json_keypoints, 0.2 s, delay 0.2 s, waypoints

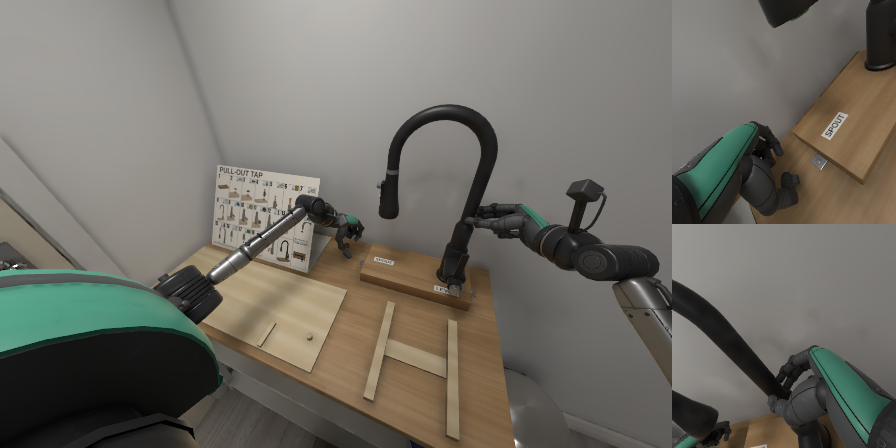R 630 17 1032, 15 90 -40, 99 -16 1, 18, tips 22 29 124, 23 63 125, 6 61 124, -10 41 61, -22 40 55. L 596 318 854, 2 -13 -99, -97 25 -5, 14, tips 17 -26 106, 17 -67 108, 7 -43 74, -10 -40 66, -22 -39 60. Base. Head 32 31. Camera 119 46 1338, 67 46 -59, 53 -84 -5
{"right": {"points": [611.9, -91.1, 1080.5, 611.5, 20.2, 1031.8, 649.2, 14.0, 1032.1], "thumb": [21.6, 29.1, 123.7], "index": [23.0, 63.4, 124.5], "middle": [5.6, 61.1, 123.9], "ring": [-9.6, 41.2, 61.2], "little": [-21.7, 39.7, 55.2]}, "left": {"points": [594.3, 333.9, 972.6, 579.8, 322.6, 852.8, 612.8, 314.0, 854.5], "thumb": [16.9, -26.2, 106.4], "index": [17.1, -67.2, 108.1], "middle": [6.6, -43.3, 74.2], "ring": [-9.8, -40.2, 66.2], "little": [-21.6, -38.8, 59.5]}, "base": [0.0, 0.0, 0.000], "head": [0.566, 0.547]}

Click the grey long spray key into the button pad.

{"right": {"points": [613.5, -85.7, 1079.8, 620.2, 24.4, 1031.2, 643.5, 20.5, 1031.4], "thumb": [25.5, 47.1, 117.9], "index": [22.0, 54.8, 121.9], "middle": [5.4, 55.6, 121.8], "ring": [-9.7, 41.1, 62.0], "little": [-21.3, 39.8, 55.3]}, "left": {"points": [599.5, 333.6, 935.3, 586.1, 346.6, 815.6, 618.3, 336.2, 815.6], "thumb": [16.7, -26.4, 106.5], "index": [17.0, -67.2, 108.1], "middle": [6.6, -43.4, 74.3], "ring": [-9.9, -40.2, 65.7], "little": [-21.4, -38.8, 59.5]}}
